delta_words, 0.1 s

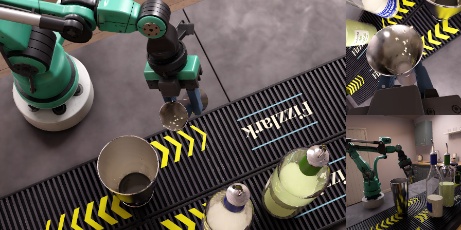R 14 842 321, 25 90 -36, -95 30 11, 28. Camera 1026, -1 94 34, 100 1 0

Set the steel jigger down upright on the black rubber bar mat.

R right 14 down 16 away 9 tipnear 8 ccw 2 tipleft 5 close 28
